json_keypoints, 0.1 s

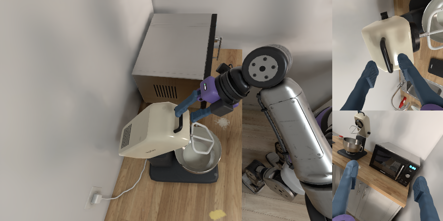R 342 -295 429, 41 91 -7, 91 -40 11, 100. L 367 606 518, 35 58 -74, -43 -60 -67, 38. Camera 200 722 917, 46 -16 -87, -54 -83 -13
{"right": {"points": [291.9, -404.1, 437.4, 287.2, -270.9, 422.2, 396.0, -319.5, 436.0]}, "left": {"points": [325.4, 537.0, 607.0, 354.5, 589.0, 499.0, 379.4, 623.7, 537.7]}}

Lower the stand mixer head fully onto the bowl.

{"right": {"points": [292.3, -403.3, 437.6, 287.5, -270.1, 422.3, 396.4, -318.6, 436.1]}, "left": {"points": [333.2, 549.2, 591.3, 362.2, 601.0, 483.1, 387.2, 635.7, 521.7]}}
